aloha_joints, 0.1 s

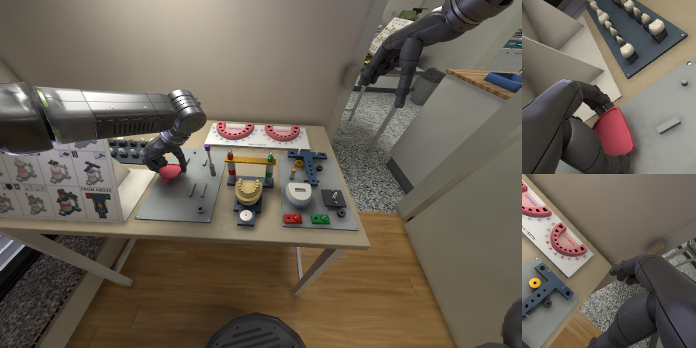R joints 136 64 -86 95 -90 93 -149, 507 -358 1107, 0 0 -100, 100 0 0, 96, tips 15 -12 123, 21 106 124, 4 106 125, -13 107 122, -28 104 102. L joints 121 14 -120 77 88 -97 132, 599 163 862, 0 0 -100, -23 -97 0, 61, tips 15 -9 124, 24 -85 126, 7 -85 125, -10 -41 58, -22 -41 52. Torso joints 168. Base. Camera 173 -19 1247, 67 -16 -73, -20 -98 4
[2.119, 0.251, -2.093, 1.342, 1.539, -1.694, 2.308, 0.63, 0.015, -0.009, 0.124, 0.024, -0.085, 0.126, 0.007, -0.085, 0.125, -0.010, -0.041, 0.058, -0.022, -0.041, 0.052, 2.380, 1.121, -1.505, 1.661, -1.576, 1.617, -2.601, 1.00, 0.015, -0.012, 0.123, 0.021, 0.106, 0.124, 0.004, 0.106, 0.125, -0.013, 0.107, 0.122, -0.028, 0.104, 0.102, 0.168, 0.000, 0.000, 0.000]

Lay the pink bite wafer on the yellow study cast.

[2.168, 0.249, -2.056, 1.390, 1.575, -1.751, 2.332, 0.48, 0.016, -0.024, 0.123, 0.023, -0.077, 0.125, 0.007, -0.077, 0.124, -0.010, -0.041, 0.057, -0.021, -0.041, 0.052, 2.380, 1.121, -1.505, 1.661, -1.576, 1.616, -2.602, 1.00, 0.015, -0.012, 0.123, 0.021, 0.106, 0.124, 0.004, 0.106, 0.125, -0.013, 0.107, 0.122, -0.028, 0.104, 0.102, 0.168, 0.000, 0.000, 0.000]
